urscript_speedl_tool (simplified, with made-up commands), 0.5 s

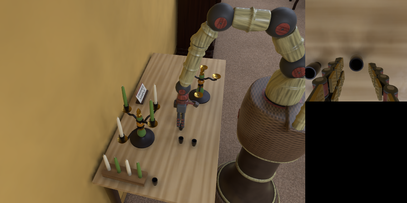R 120 1098 937, 0 100 0, 23 0 97, 46. Base. Camera 1177, -4 70 71, 100 5 0

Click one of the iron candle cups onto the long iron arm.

speedl(in_tool([0.000, 0.001, 0.066, 0.00, -0.01, 0.00]), a=5)
rq_move(244)
set_base([0.000, 0.000, 0.000])
